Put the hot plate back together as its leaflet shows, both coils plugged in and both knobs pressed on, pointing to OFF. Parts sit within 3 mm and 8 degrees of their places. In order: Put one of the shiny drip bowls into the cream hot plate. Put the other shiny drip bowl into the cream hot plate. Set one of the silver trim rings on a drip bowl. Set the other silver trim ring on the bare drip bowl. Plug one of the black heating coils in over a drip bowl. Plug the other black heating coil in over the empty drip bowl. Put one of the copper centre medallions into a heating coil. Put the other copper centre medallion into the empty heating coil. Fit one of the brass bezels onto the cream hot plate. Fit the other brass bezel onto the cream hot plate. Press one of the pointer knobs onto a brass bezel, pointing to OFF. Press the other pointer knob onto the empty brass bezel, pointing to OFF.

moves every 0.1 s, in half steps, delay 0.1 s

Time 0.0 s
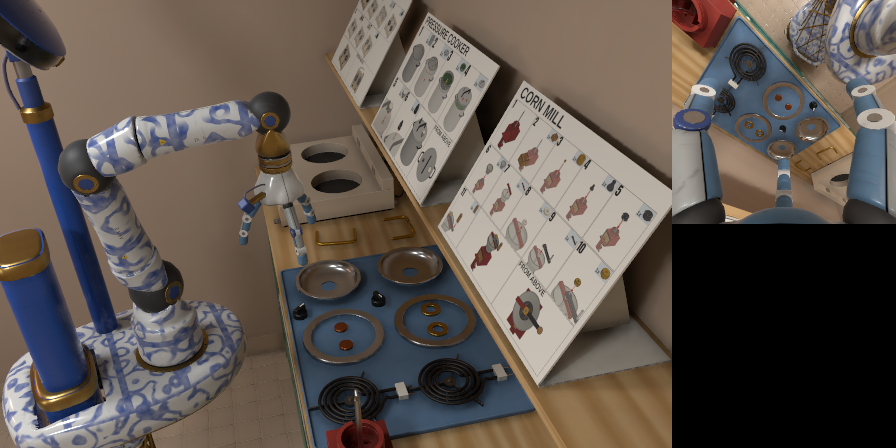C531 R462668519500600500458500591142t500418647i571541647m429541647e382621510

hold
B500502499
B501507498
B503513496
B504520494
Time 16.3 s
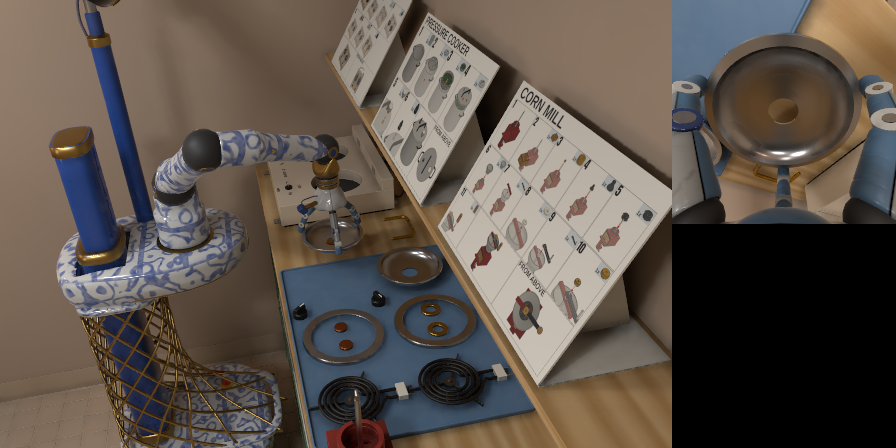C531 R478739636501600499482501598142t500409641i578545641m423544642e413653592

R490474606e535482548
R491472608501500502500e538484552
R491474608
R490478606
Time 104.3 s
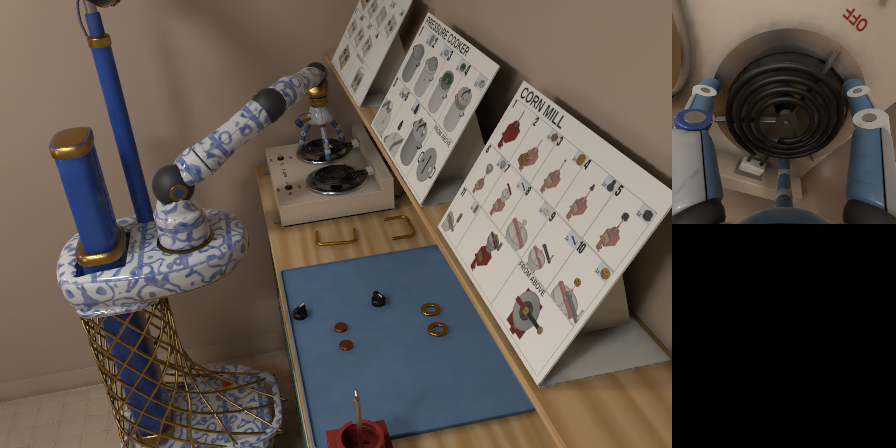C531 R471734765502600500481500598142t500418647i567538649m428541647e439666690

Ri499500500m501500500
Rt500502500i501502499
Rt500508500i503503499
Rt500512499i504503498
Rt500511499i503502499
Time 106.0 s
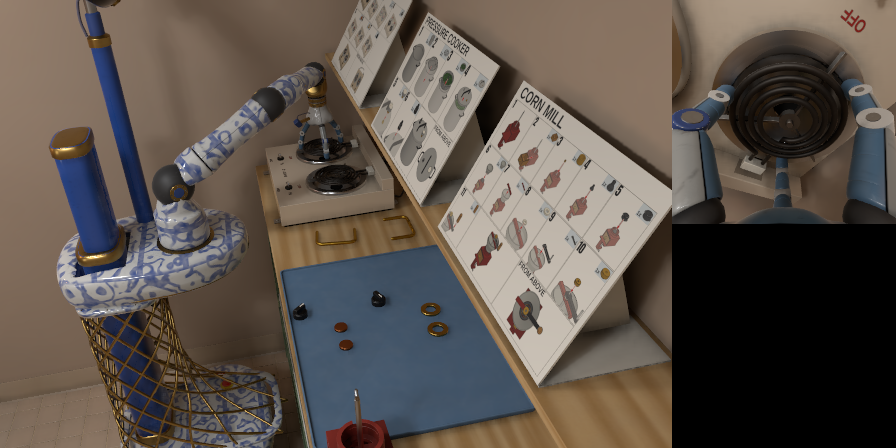C531 R471734765503600500481501598130t500433649i567537648m433535648e438666690

R512502504m579463482
R514502503
R514500503m579465482
R517500503
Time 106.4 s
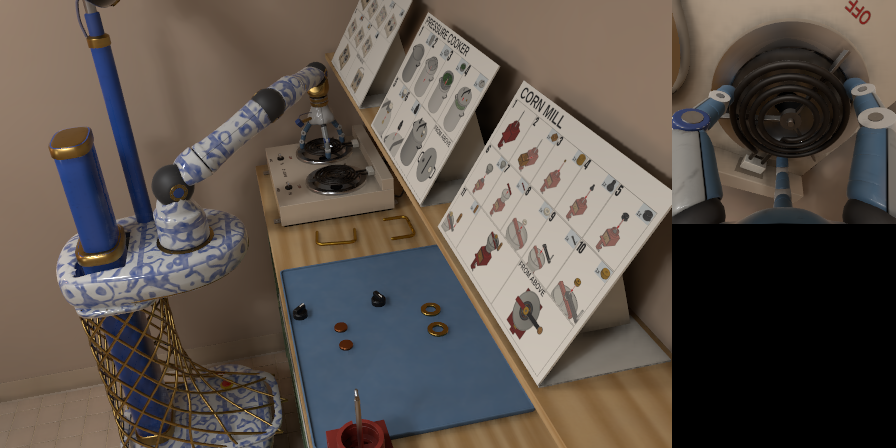C531 R472734765503600500481501598129t500434649i570538647m435534649e438667691

hold
Rt500552492i416459484m574466482
hold
R508502502
Rt500551492i414458484m572467482
hold
R507502500i413458483m572468482
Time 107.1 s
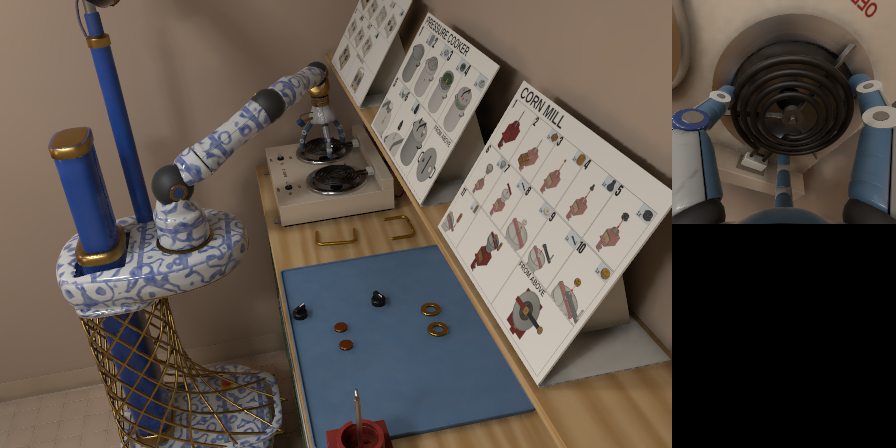C531 R474734765504600500481500598129t500435649i574538645m440534650e438667691

R509502496499498503500
R511504495t501550492i412458483
R514504495501498504500
R516502499t501549493i411458483m571468483
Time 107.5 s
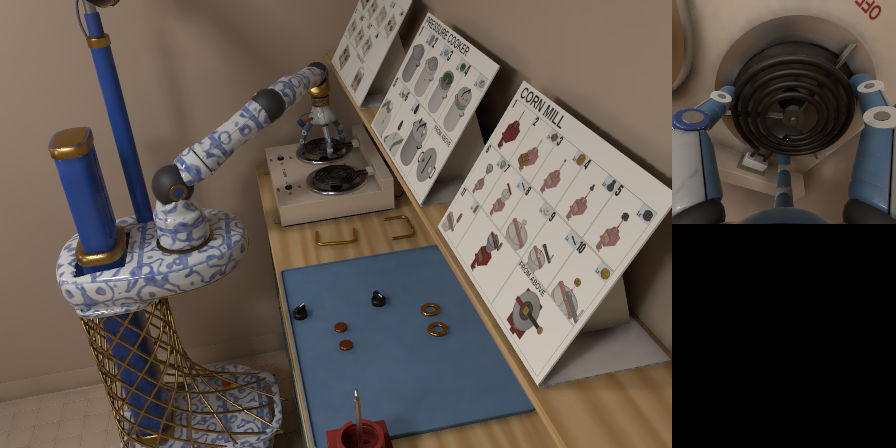C531 R474734765505600500480501598129t500436649i575539644m440535650e439667691

R519504499
R520504501t501547493i409457483m569469483
Rt500551491i415456488m570459478
hold
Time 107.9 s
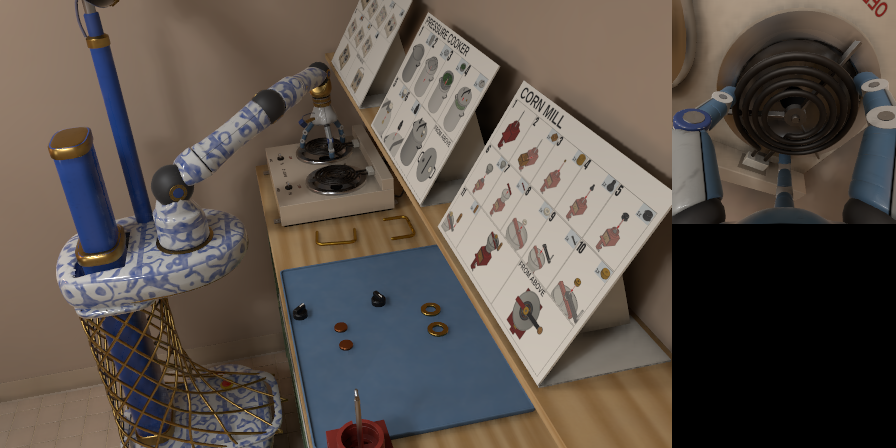C531 R475734765504600500479501598128t500437649i578540643m444534651e439668691

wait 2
R512502499
R509502499i414457490m568462477
R506502498e507512495
R503502498
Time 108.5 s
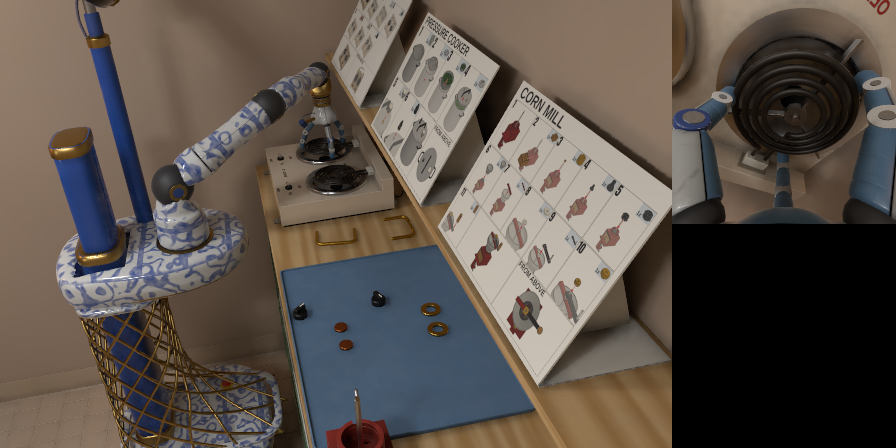C531 R475734765505600500479501598127t500437649i579539642m444530651e439668691

R501502497
R498502497m569465478
R497502495
R495502496i415456490m571466478
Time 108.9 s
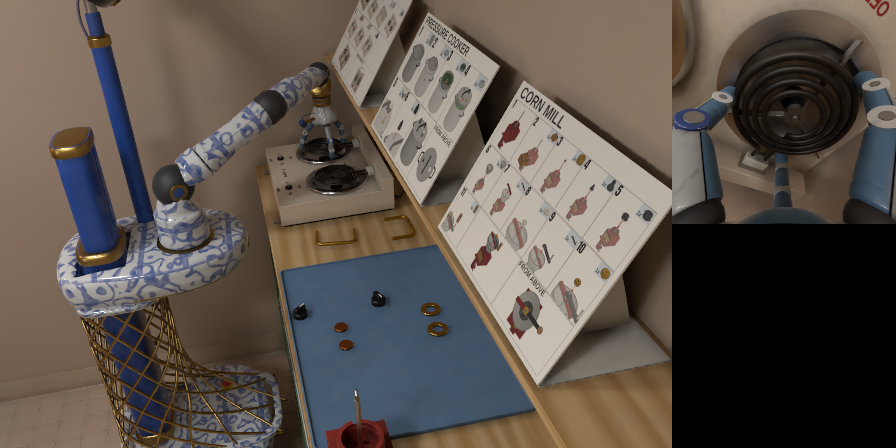C531 R475734765505600500479501598127t500437649i578539643m443529651e439668690

R495502496
hold
Ri416455490m572466477
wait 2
Rt500547493i419456493m569469481
Rt500545493i422457494m567471483
R496502498t500524500i459477509m536483499
Rt500501500i500500501m500500501
Rt500499500i501501500
Rm500500501
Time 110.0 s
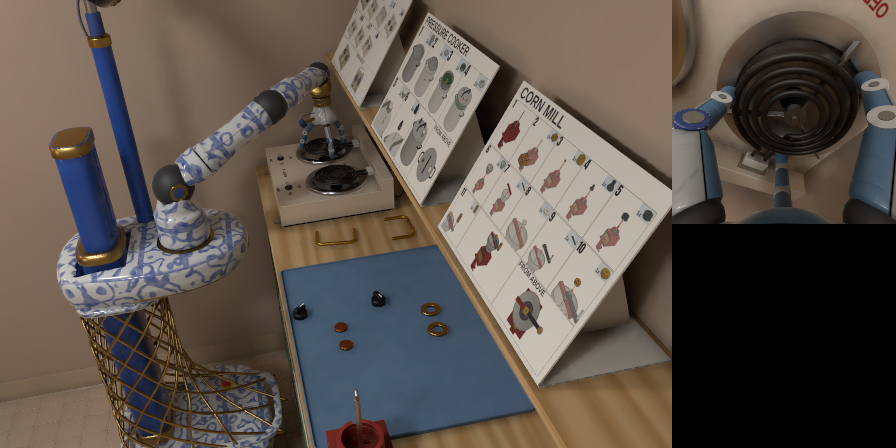C531 R475734764504600500479501598131t500435649i580540642m440530651e439668690

Rt500499501i500501501m501499501
Rt500499501
Rt500488499i496500502m498504499
Rt500483497i493500503m494508497
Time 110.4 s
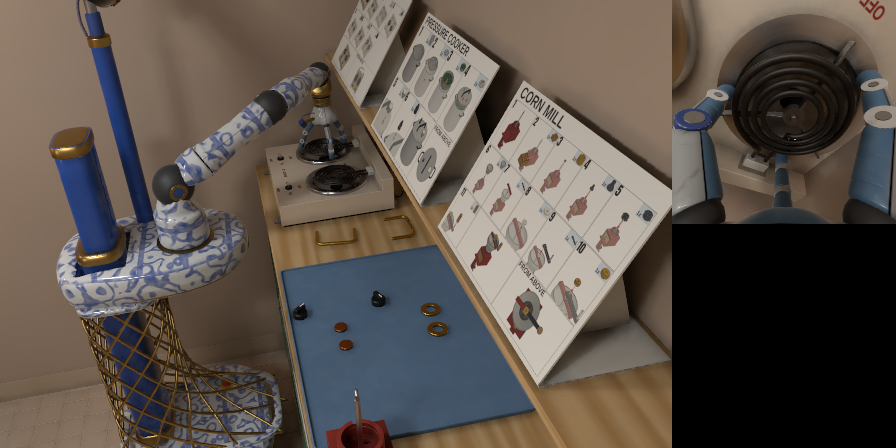C531 R474734764503600500479500598135t500433649i581541643m438531651e439668690

Rt500483496i493500503m492510495
Ri492500503m491510495
R500500500t500500499i491499503m495504497
R498500501t500504501i490499504m499500500
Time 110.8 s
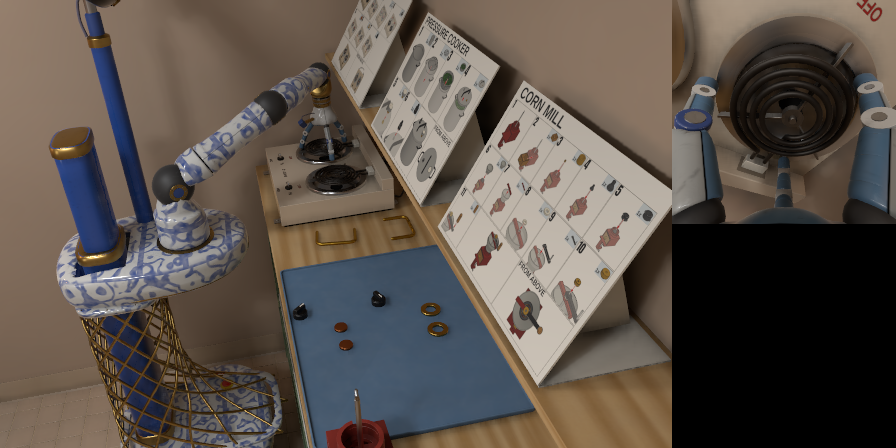C531 R474734764503600501479500598142t500414646i577542644m430541647e440668690

R497498502500502500500i490499504
R495498503
R496498505499502503500i491499503
R496500505i492499503
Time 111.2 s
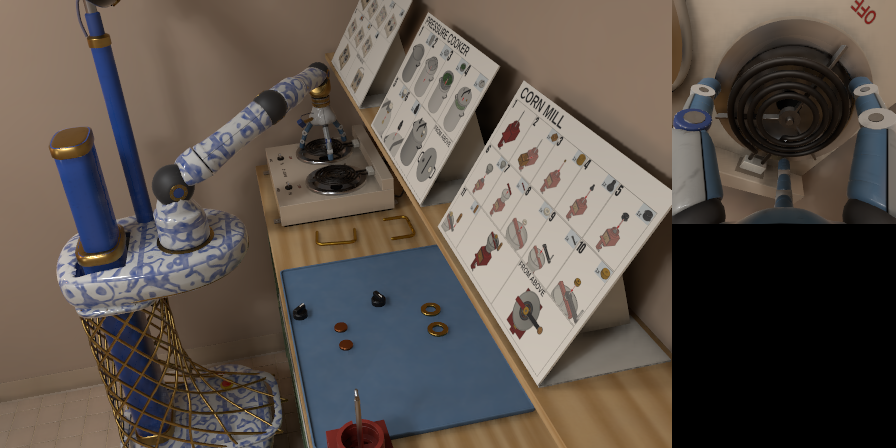C531 R473734765502600501480500598142t500418647i572542646m429541647e439668690

R493500505499504503500
R493498505
R495498503i496498501
Ri499498500
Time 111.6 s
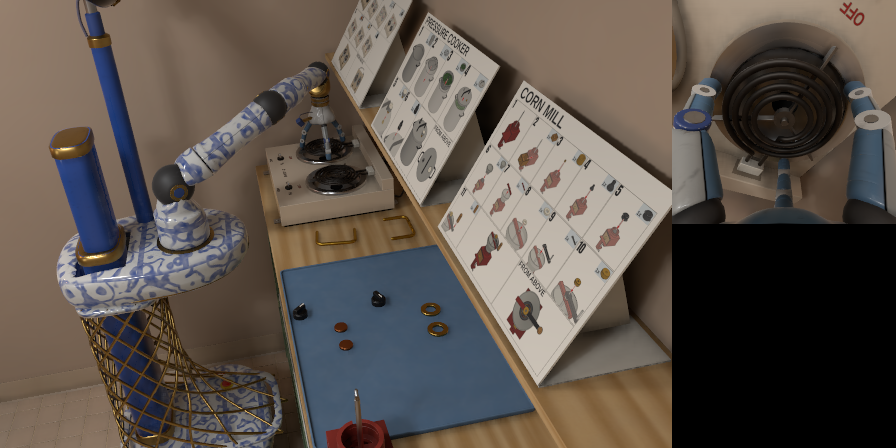C531 R472734766500600500482500598142t500418647i567541648m429541647e439669691

Ri501499500
Ri503500500
Ri504500499
Ri504501499
hold
R500502500i502501499
R500504500
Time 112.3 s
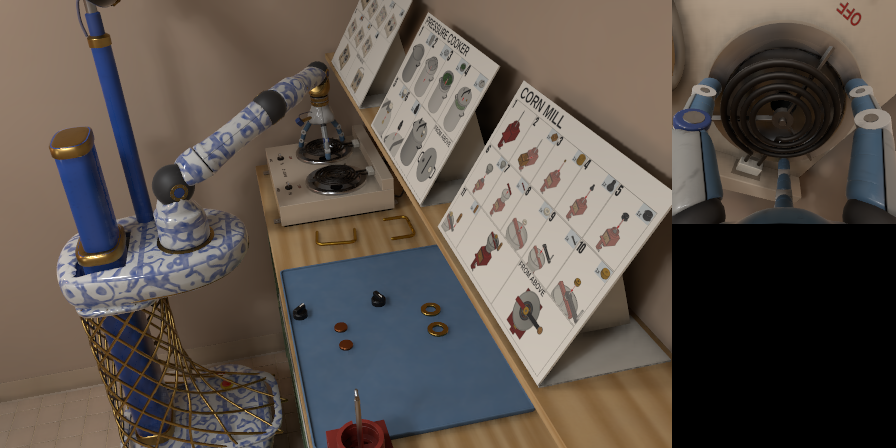C531 R471734766500600500482500598142t500418647i571541647m429541647e439669691

R500506500
hold
R499504498
R501504497
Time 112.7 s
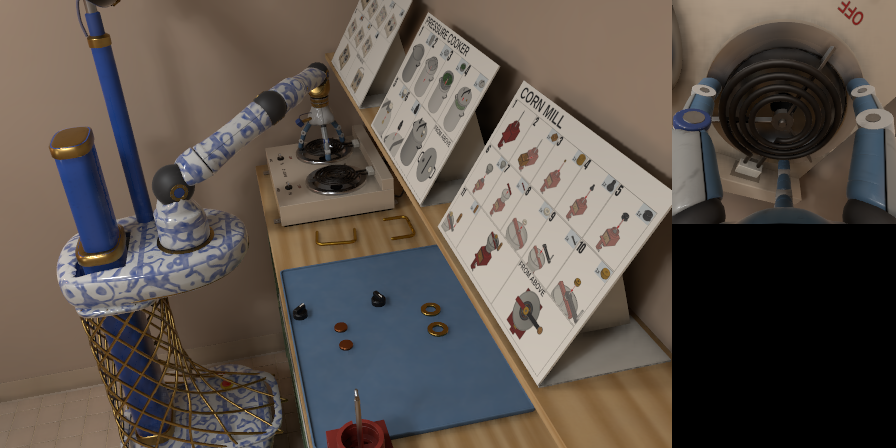C531 R471735766500600500482500598142t500418647i571541647m429541647e439669691

R502502496
R505502497i500499500
R505502497m500500499
hold
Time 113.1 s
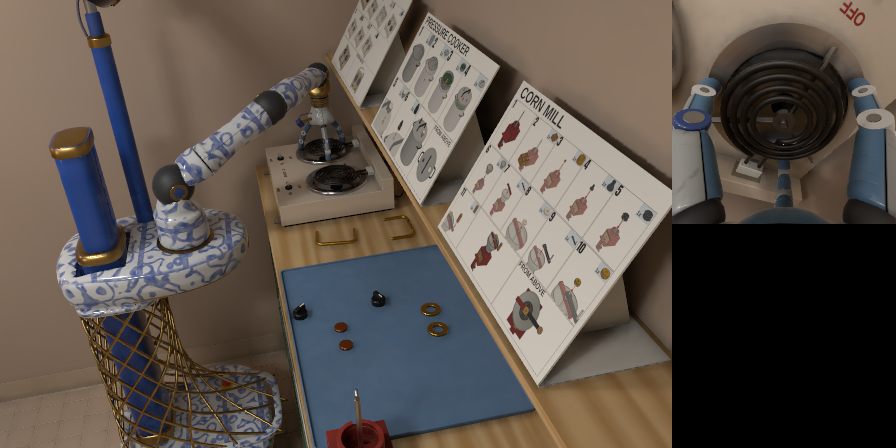C531 R472735766500600500482500598142t500418647i571542647m429541647e439669691

Ri499499500m500499500
Rm500499500
Rt500501500
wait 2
R500504500
R500506500m500499501
R501506497
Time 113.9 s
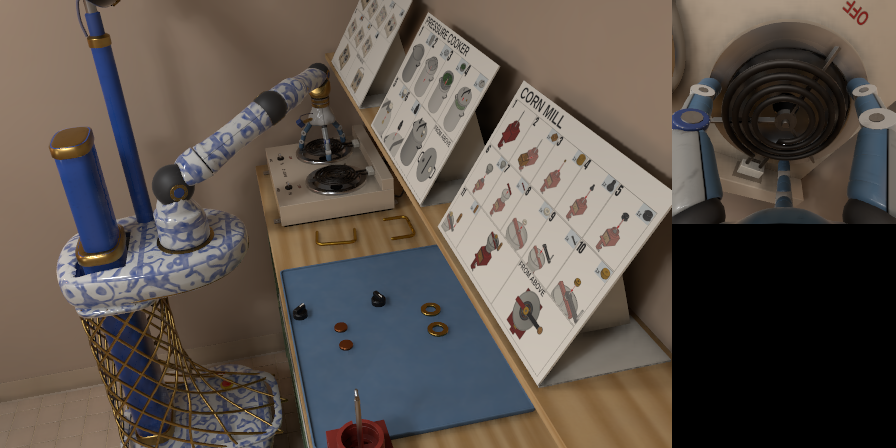C531 R472735765500600500482500598142t500418646i571541646m429541646e439669691

R502506496
R504506495
R503506493m501499501
Ri499499501
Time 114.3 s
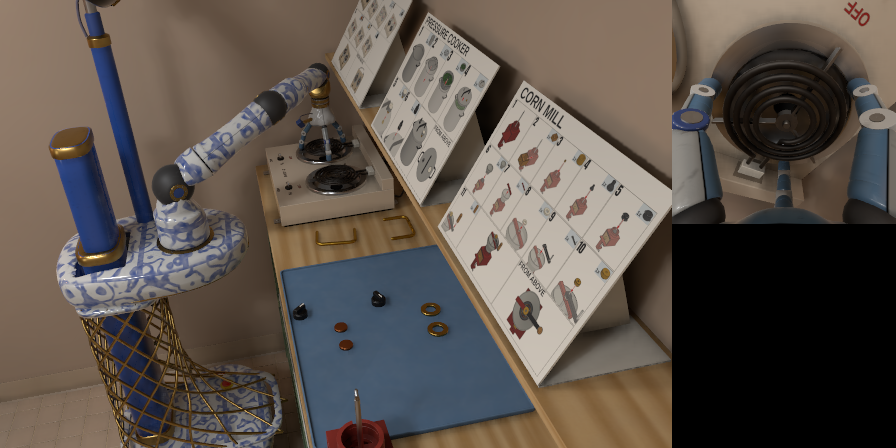C531 R472735765501600500482500598142t500418646i571541646m428542646e439669691

Rm502498501
hold
hold
R502486499
R502470499t500500501m502497501
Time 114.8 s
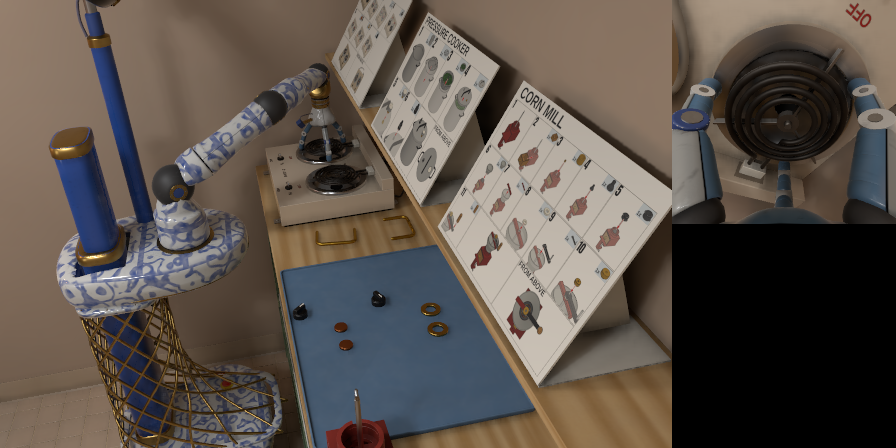C531 R472735764501600500482500598142t500419646i571541646m428542646e440668690

R496464501t500499500m501499500
R485472503m500501500
R467484513i501500500
R446496520
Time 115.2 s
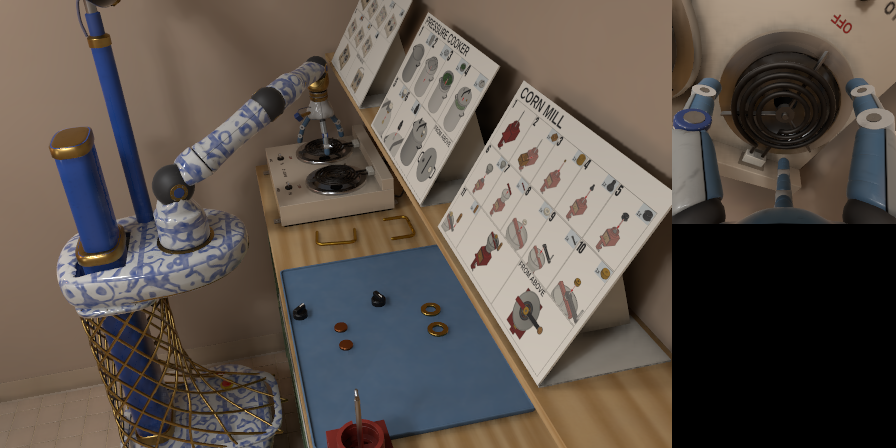C531 R470729765500600500482500598142t500418647i570540647m430540647e438666690

R424500527
R412500531e482484512
R410500532e482490517
R417500530i499500500
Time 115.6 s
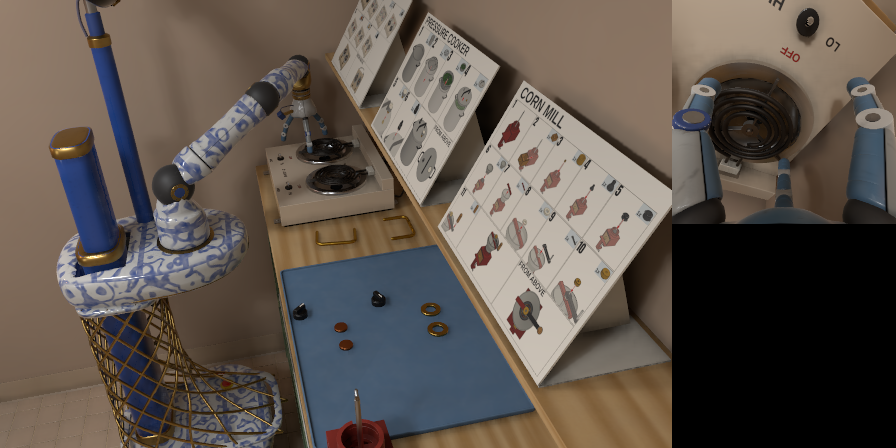C531 R455729771501600500482500598142t500418647i572541647m429541647e435662692

R435502522
R455508516
R477522509
R489534502
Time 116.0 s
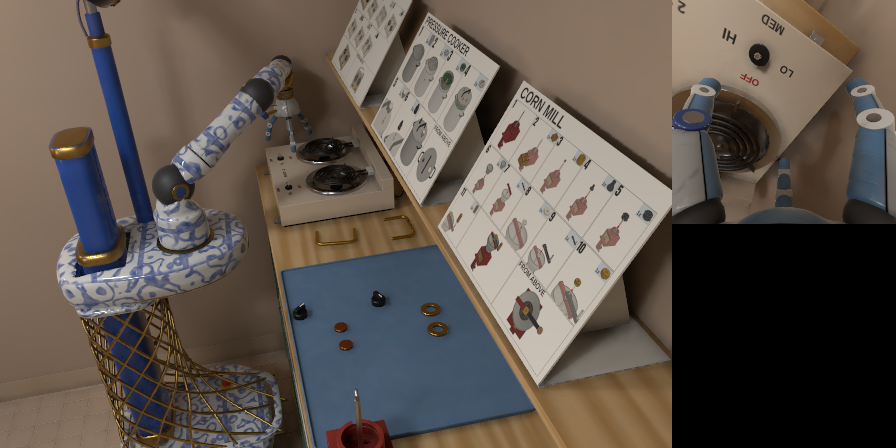C531 R443730776501600500482500598142t500418647i571541647m429541647e431661695

R497534499
R501526497
R502514496
R504506495
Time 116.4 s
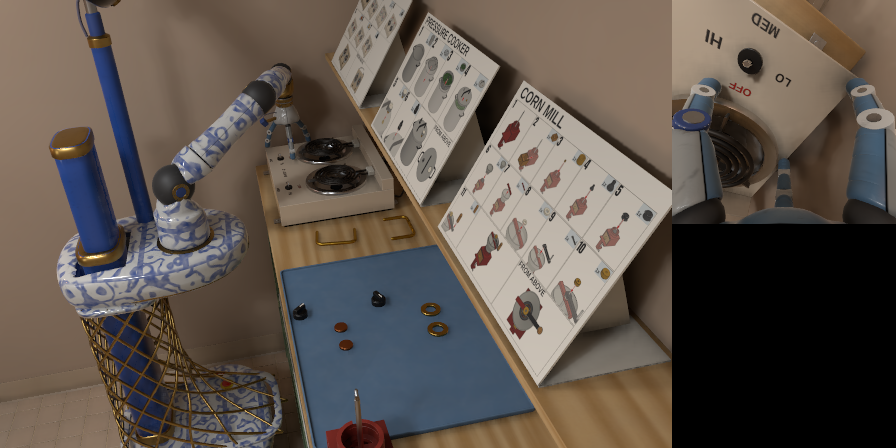C531 R442736775500600500482500598142t500418647i571541647m429541647e432662696

R505502494
R504500492
R504498495498500501500
Rm499499500
